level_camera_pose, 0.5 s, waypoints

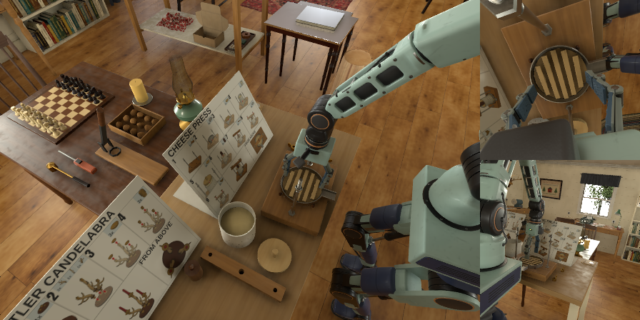R 182 733 467, -2 100 0, 91 1 -41, 105. Base. Camera 833, -3 80 59, 100 3 0
R545683367498600500591501459105 B500500500

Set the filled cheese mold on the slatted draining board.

R536660355499600500591501459125
